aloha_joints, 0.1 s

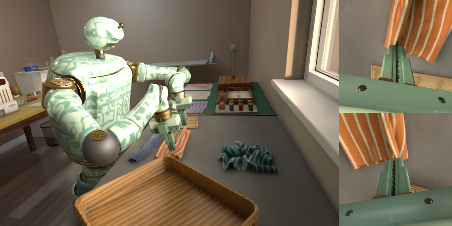R joints 83 34 -73 124 110 -123 32, 454 -101 59, 17 7 -98, 98 8 17, 2. L joints 92 43 -83 130 109 -112 35, 438 140 60, 17 -4 -98, -98 -5 -17, 2. Torso joints 200. Base. Camera 718 -804 454, -33 89 -33, 94 32 -8
[1.604, 0.752, -1.440, 2.272, 1.897, -1.953, 0.607, 0.02, 1.448, 0.592, -1.269, 2.166, 1.924, -2.145, 0.550, 0.02, 0.200, 0.000, 0.000, 0.000]

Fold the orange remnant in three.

[1.589, 0.753, -1.471, 2.336, 1.832, -1.963, 0.674, 0.04, 1.419, 0.610, -1.284, 2.235, 1.856, -2.135, 0.593, 0.05, 0.200, 0.000, 0.000, 0.000]
